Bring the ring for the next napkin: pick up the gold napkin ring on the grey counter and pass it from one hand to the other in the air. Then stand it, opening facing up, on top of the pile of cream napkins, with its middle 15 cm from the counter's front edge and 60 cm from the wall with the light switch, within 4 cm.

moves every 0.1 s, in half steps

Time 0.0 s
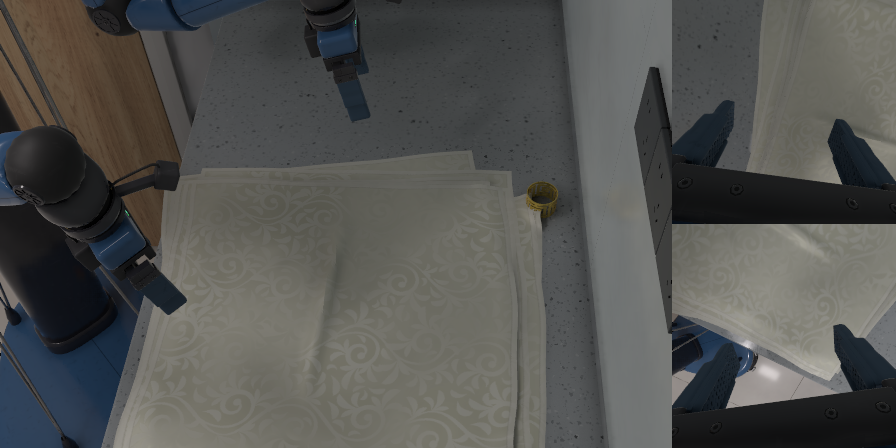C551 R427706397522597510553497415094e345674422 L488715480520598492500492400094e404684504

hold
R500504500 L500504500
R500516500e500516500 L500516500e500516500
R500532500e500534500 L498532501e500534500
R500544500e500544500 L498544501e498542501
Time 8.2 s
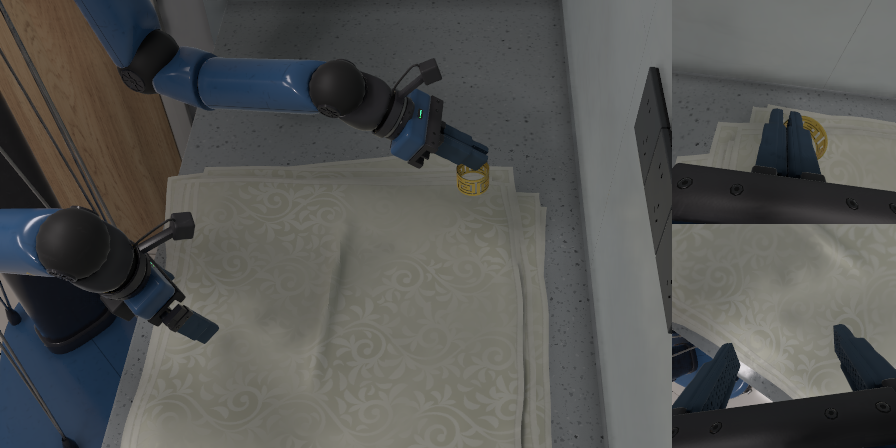C551 R431728401529592527565501424094e345699420 L528728456584553486483502402005e410708498

R517486518517480485500 L400486460502518499500
R517484518517480483500 L400488460502516499500
R518486520518480483500 L400490460502516499500
R516486519519480484474 L401492462500516500500
R516486519517480485500 L399494463499516498500
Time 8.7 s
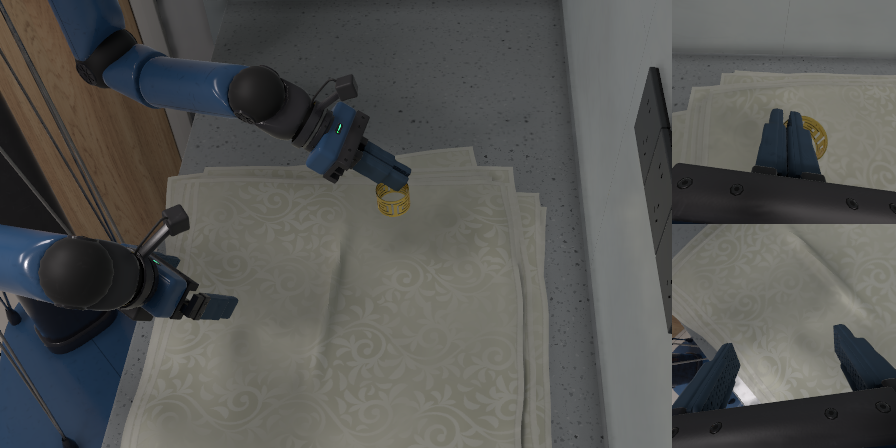C551 R435724406535580548579502439094e347697416 L500725446581553474468503405005e391710507

R517486518517480485500 L398494461501518497500
R517486518517480485500 L400494460502518499500
R515486517517480485500 L400494460502516499500
R515484517518480483500 L397496459500516500500
R515484517517480485500 L400496460499516498500
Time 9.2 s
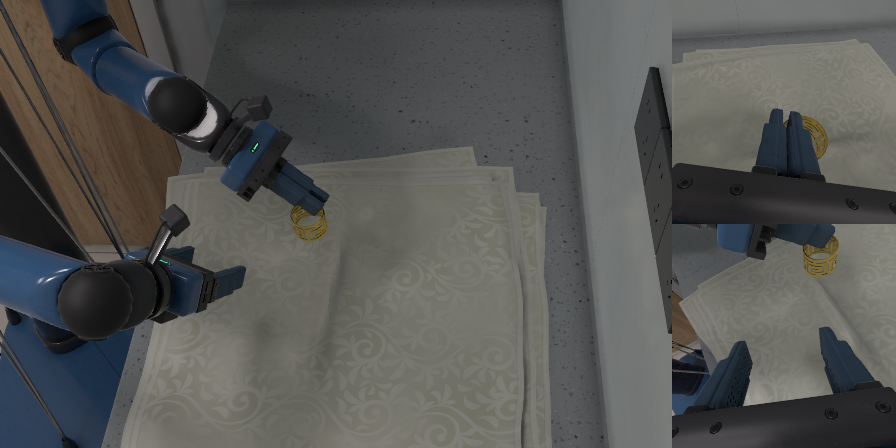C551 R440721411534565568590499456068e351693413 L471723435577552463454505412005e381710519

R514486516516482486500 L408496463501516497500
R511488515514484487500 L417496468502514499500
R510492511511488490500 L433496474500512500500
R506494508508492494500 L451498481500508500500
R502496504 L474500488500504500500
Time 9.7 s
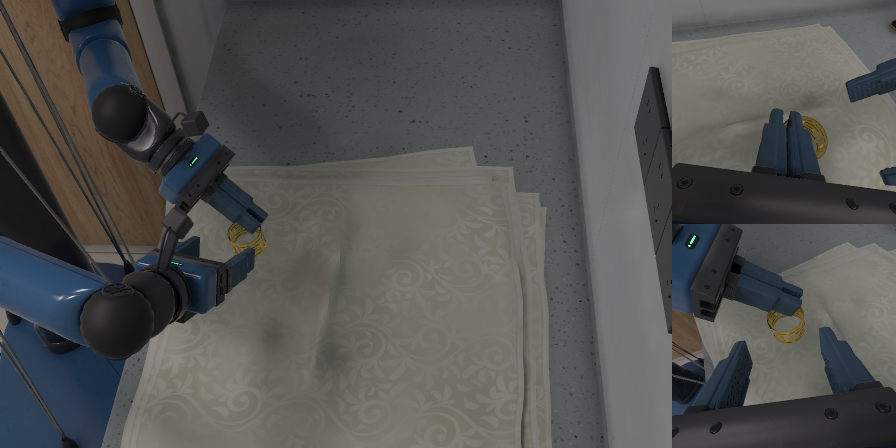C551 R443718415531554578594495467068e356689410 L453722428573551456445507417005e381708527

L491500495
hold
R500500500
R501502502500498500500
R505508511498498501500
R510516522497498499500
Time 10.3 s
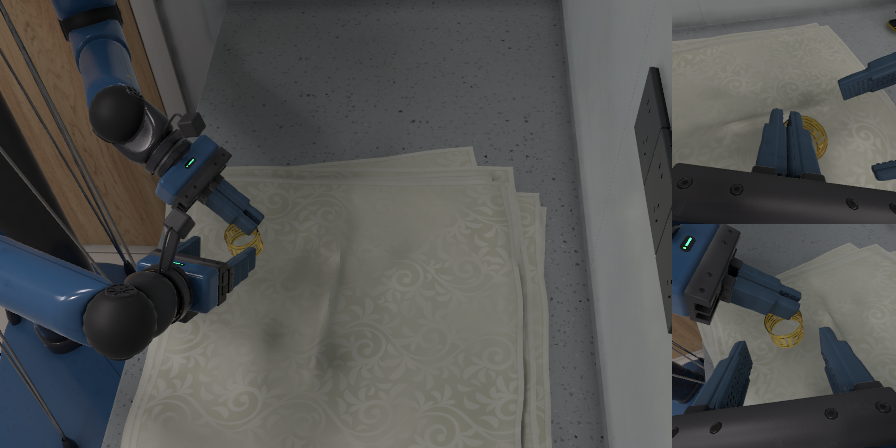C551 R443718415530554578594495467068e357689410 L452722428573551455445506417005e382708527

R515524533496498500500
R517530536
R513528534
R511520528497500499500
R507512519
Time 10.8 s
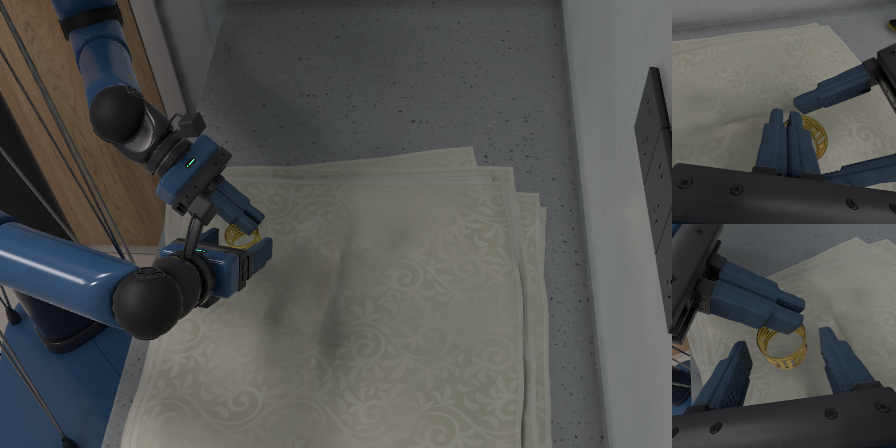C551 R447726424529557577595494469068e358689414 L453722428573551455445506417005e382708527

R502506510500500500500
hold
R501500502
R500500500500500500460
R500500500500500500460
R500498500500500500460
